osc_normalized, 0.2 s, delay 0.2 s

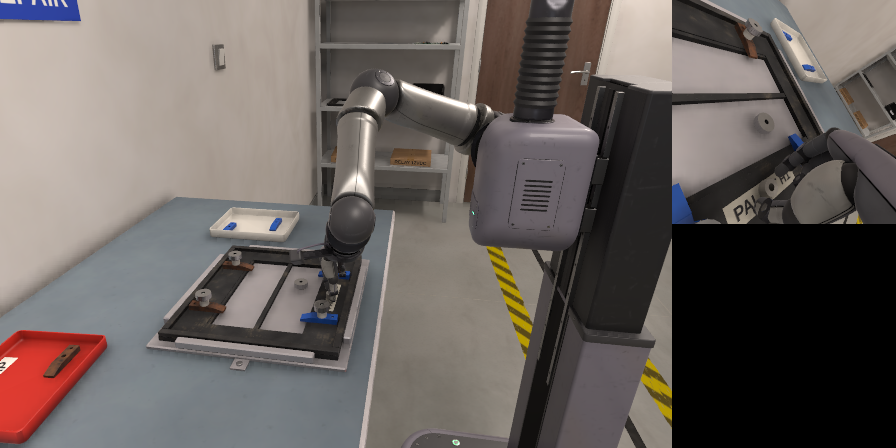R 372 101 25, 0 0 -100, 37 -93 0, 15, tips 13 20 104, 12 59 106, 5 37 62, -9 34 55. Base. Camera 249 796 458, 15 -91 -40, -99 -16 0

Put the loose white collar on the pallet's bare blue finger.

[0.000, 0.000, 0.000, 0.000, 0.000, 0.000, 0.62, 0.000, 0.000, 0.000, 0.000, 0.000, 0.000, 0.000, 0.000, 0.000, 0.000, 0.000, 0.000, 0.000, 0.000, 0.000]
